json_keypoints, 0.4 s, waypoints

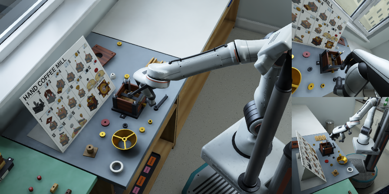R 435 277 139, -3 -13 -99, 97 -25 0, 17, tips 24 40 154, 24 94 156, 9 62 105, -14 57 94, -30 55 84. Base. Camera -440 980 1389, 52 -42 -74, -63 -78 -1
{"arm": {"points": [439.1, 293.2, 257.6, 417.7, 281.6, 138.7, 453.2, 272.4, 138.8], "thumb": [24.0, 39.9, 154.2], "index": [24.3, 93.7, 156.3], "middle": [9.0, 62.0, 105.3], "ring": [-13.7, 56.8, 94.3], "little": [-30.4, 55.2, 84.4]}, "base": [0.0, 0.0, 0.000]}

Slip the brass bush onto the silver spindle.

{"arm": {"points": [379.1, 250.5, 194.3, 377.7, 284.2, 77.7, 409.7, 266.4, 77.9], "thumb": [24.1, 40.5, 154.2], "index": [23.7, 93.5, 156.1], "middle": [9.0, 62.0, 105.5], "ring": [-13.8, 57.3, 93.8], "little": [-30.0, 55.5, 84.0]}, "base": [-0.1, 0.0, 0.000]}
